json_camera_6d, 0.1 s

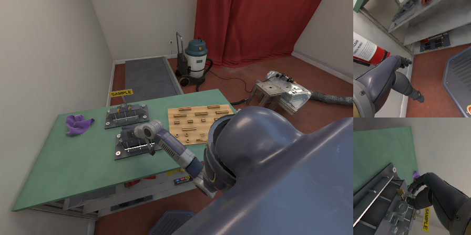R -254 101 715, -25 6 97, -94 23 -26, 14, tips 15 32 124, 23 61 125, 6 62 126, -10 40 64, -22 40 58. L -236 831 582, 0 67 74, 70 53 -48, 96, tips 15 12 123, 21 -106 124, 4 -106 125, -13 -107 122, -28 -104 102. Base. Head -45 48. Camera 1605, 0 -67 -74
{"right": {"position": [-0.254, 0.101, 0.715], "rotation": [0.236, 0.972, 0.004, -0.939, 0.229, -0.257], "gripper": 0.014, "thumb": [0.015, 0.032, 0.124], "index": [0.023, 0.061, 0.125], "middle": [0.006, 0.062, 0.126], "ring": [-0.010, 0.040, 0.064], "little": [-0.022, 0.040, 0.058]}, "left": {"position": [-0.236, 0.831, 0.582], "rotation": [0.710, -0.524, 0.471, 0.704, 0.527, -0.475], "gripper": 0.096, "thumb": [0.015, 0.012, 0.123], "index": [0.021, -0.106, 0.124], "middle": [0.004, -0.106, 0.125], "ring": [-0.013, -0.107, 0.122], "little": [-0.028, -0.104, 0.102]}, "base": [0.000, 0.000, 0.000], "head": [-0.781, 0.836]}

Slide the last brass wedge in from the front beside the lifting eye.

{"right": {"position": [-0.224, 0.091, 0.710], "rotation": [0.147, 0.989, -0.012, -0.974, 0.142, -0.178], "gripper": 0.015, "thumb": [0.015, 0.032, 0.124], "index": [0.024, 0.062, 0.125], "middle": [0.006, 0.062, 0.126], "ring": [-0.010, 0.040, 0.065], "little": [-0.022, 0.040, 0.058]}, "left": {"position": [-0.235, 0.831, 0.582], "rotation": [0.710, -0.523, 0.471, 0.704, 0.528, -0.475], "gripper": 0.096, "thumb": [0.015, 0.012, 0.123], "index": [0.021, -0.106, 0.124], "middle": [0.004, -0.106, 0.125], "ring": [-0.013, -0.107, 0.122], "little": [-0.028, -0.104, 0.102]}, "base": [0.000, 0.000, 0.000], "head": [-0.781, 0.836]}
